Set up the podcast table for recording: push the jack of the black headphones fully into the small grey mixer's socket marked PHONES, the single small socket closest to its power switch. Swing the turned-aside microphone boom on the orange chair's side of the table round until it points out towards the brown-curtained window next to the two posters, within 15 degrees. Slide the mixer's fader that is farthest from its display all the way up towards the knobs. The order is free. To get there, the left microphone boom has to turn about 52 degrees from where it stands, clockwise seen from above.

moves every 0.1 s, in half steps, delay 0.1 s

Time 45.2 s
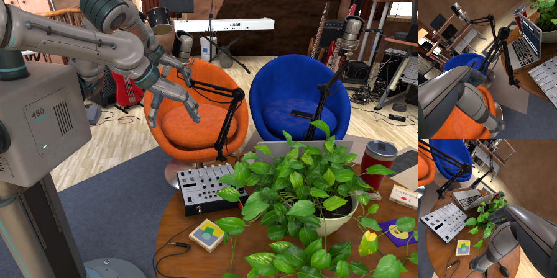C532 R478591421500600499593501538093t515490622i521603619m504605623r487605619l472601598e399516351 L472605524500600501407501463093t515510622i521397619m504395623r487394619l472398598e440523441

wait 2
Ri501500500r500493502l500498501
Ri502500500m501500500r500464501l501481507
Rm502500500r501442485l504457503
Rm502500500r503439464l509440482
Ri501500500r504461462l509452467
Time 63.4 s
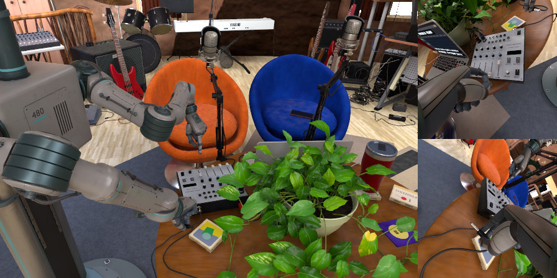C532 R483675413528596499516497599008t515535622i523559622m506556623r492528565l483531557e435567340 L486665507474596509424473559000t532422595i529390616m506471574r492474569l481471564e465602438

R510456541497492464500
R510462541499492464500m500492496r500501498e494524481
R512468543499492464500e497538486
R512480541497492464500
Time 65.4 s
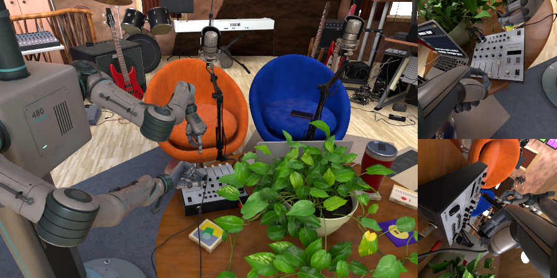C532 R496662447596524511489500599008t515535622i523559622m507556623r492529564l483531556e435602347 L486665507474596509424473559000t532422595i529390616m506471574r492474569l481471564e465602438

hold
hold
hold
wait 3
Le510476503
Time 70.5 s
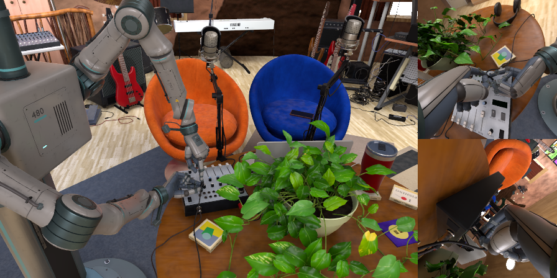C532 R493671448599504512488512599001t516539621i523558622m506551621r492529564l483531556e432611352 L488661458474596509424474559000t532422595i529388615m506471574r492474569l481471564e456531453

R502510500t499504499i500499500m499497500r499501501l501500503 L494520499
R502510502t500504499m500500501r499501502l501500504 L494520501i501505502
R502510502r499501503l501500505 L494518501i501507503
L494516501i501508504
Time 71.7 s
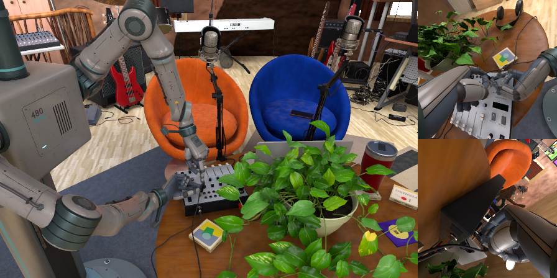C532 R492673448599504512488512599000t514540621i523557622m506550622r492529569l483531561e432612353 L489662458479598504422480559000t532422595i529392616m506471574r492474569l481471564e457531455

hold
Li500508503
Rt501502499i500501500m500501500r499500500l501500502 Li500507502
Rt501496500i500505501m500508501r500500503l501500504 Li500506502
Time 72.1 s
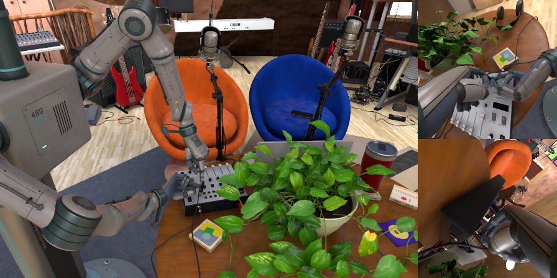C532 R492673448599504512488512599000t515541621i523557622m506550622r492529569l483531562e432612352 L489662458478598505422480559000t532422595i529393617m506471574r492474569l481471564e457531454

R502500500t500489501i500509501m500515501r500500505l500500504 Li500505502
R502500498t500487502i500510501m500516501r500500505l500500506 Li500504502
R502498498t500488501i500506500r499501503
R502496498t500494501r499501503l500501504 Li499504501
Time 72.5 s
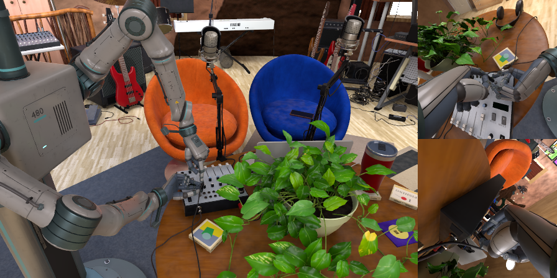C532 R492673448599504512488512599023t515529622i523567623m506566623r492530575l482531567e432612352 L488662458478597505422480559000t532422595i530392617m506471574r492474569l481471564e457531455

R502496498t500498500 Li498503501
R504496496r500501502l500501502
R508498499l500501502 Li498503501
R512500501 Li498503501
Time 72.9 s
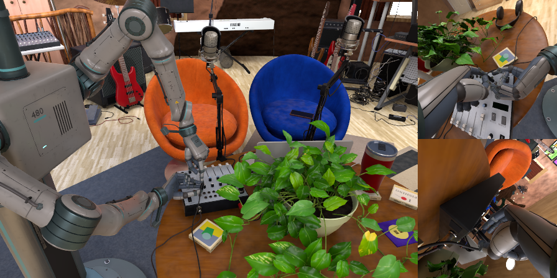C532 R493672448599504512488512599026t515527622i523568623m506568623r491531578l482532569e432611352 L488662458478597505422480559000t532422595i529391616m506471574r492474569l481471564e457531455

R514500501 Li498502501
R512500501
R510502501
Li499503501
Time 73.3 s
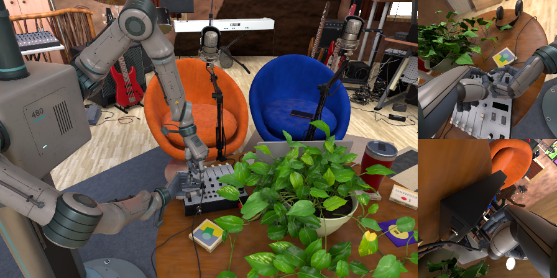C532 R496672448599504512488512599026t515527622i523568623m506568623r491531578l482532570e433611353 L488662458478597505422479560000t532422595i529390616m506471574r492474569l481471564e457531455

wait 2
Rt500505500i500497500m500495500
hold
Ri500497500m500495500
Rt500504500i500497500m500495500
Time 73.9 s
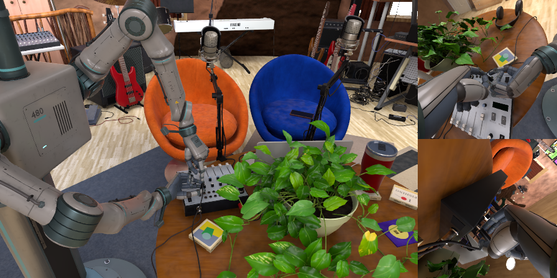C532 R496672448599504512488512599019t515531622i523565623m506564623r491531578l482532570e433611353 L488662458478597505422479560000t532422595i529390616m506471574r492474569l481471564e457531455

Rt500504500i500497500m500495500
Rt500504500i500496500m500495500
Rt500504500i500496499m500495500
Rt500499500i500496499m500499499
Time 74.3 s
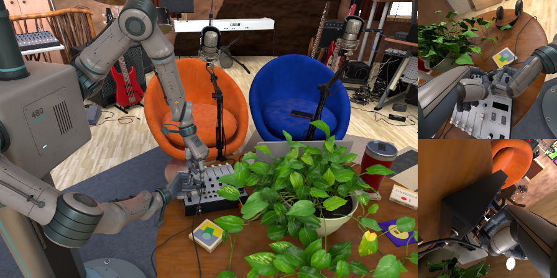C532 R496672448599504512488512599011t515534622i523562623m506559623r491531578l482532570e433611353 L488662458478597505422479559000t532422595i529390615m506471574r492474569l481471564e457531454

Rt500502499i500499500m500497499
Rt501507498i500497500m500495498r500499497l501500499
Rt501512496i499495499m500493497r500499496l502499496
Rt501512496r500499496
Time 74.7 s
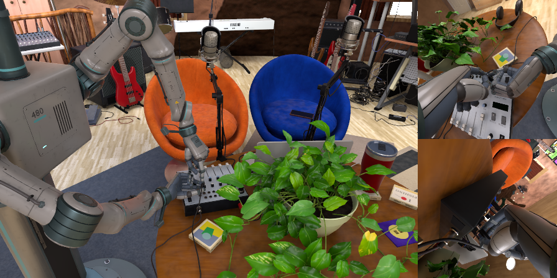C532 R496672448599504512488512599010t515535622i524561622m507558623r491531577l482532569e433611353 L488662458478597505422479560000t532422595i529390615m506471574r492474569l481471564e457531454

Rt501513496i499494499m499492497r500499496l502499496
Rr500499496l501499496
Rr500499496l501499496
Rr500499496l501499496
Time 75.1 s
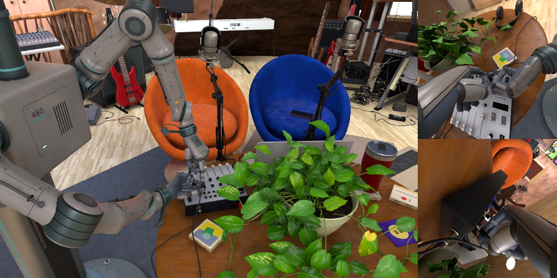C532 R496672448599504512488512599008t515535622i524560622m506557623r492530573l483530564e433611353 L488662458478597505422479560000t532422595i529390615m506471574r492474569l481471564e457531454

Rr500499496l501500497
Rr500499496 L498504502
Rr500499496l500501498 L498498502i499504502
L498494502
